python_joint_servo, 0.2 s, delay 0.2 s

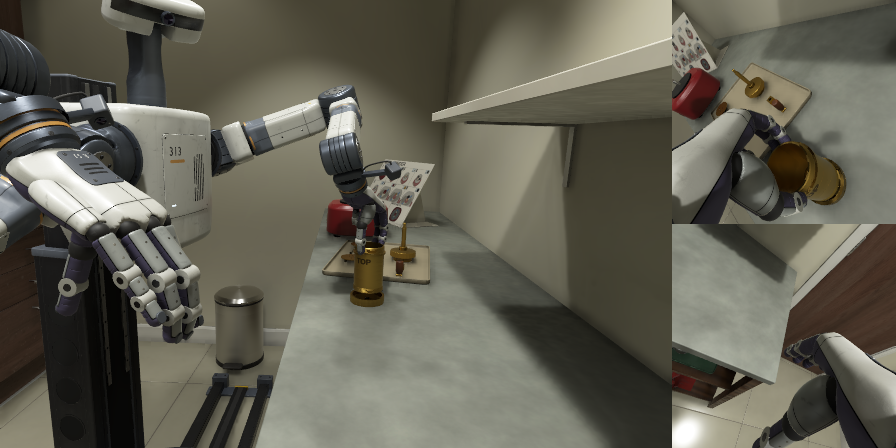R joints -15 58 60 129 77 -105 11, 343 -469 1000, 0 0 -100, 100 0 0, 96, tips 15 -12 123, 21 106 124, 4 106 125, -13 107 122, -28 104 102. L joints 114 21 -114 110 89 -102 152, 485 125 929, 0 0 -100, -37 -93 0, 57, tips 15 -11 124, 24 -82 125, 6 -83 125, -11 -42 56, -22 -42 51. Torso joints 608. Base. Camera 582 -774 1147, -19 96 -19, 98 20 3
right.servo_j([-0.256, 1.021, 1.046, 2.250, 1.350, -1.829, 0.191])
right.gripper.move(0.096)
right.move_thumb(0.015, -0.012, 0.123)
right.move_index(0.021, 0.106, 0.124)
right.move_middle(0.004, 0.106, 0.125)
right.move_ring(-0.013, 0.107, 0.122)
right.move_little(-0.028, 0.104, 0.102)
left.servo_j([1.983, 0.366, -1.982, 1.927, 1.551, -1.782, 2.645])
left.gripper.move(0.057)
left.move_thumb(0.015, -0.011, 0.124)
left.move_index(0.024, -0.082, 0.125)
left.move_middle(0.006, -0.083, 0.125)
left.move_ring(-0.011, -0.042, 0.056)
left.move_little(-0.022, -0.042, 0.051)
torso.move(0.608)
base.move(0.000, 0.000, 0.000)

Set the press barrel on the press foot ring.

right.servo_j([-0.256, 1.019, 1.048, 2.250, 1.350, -1.829, 0.189])
left.servo_j([1.965, 0.367, -1.991, 1.937, 1.534, -1.773, 2.660])
left.gripper.move(0.042)
left.move_thumb(0.017, -0.040, 0.119)
left.move_index(0.023, -0.067, 0.123)
left.move_middle(0.006, -0.067, 0.121)
left.move_ring(-0.011, -0.043, 0.056)
left.move_little(-0.021, -0.041, 0.051)
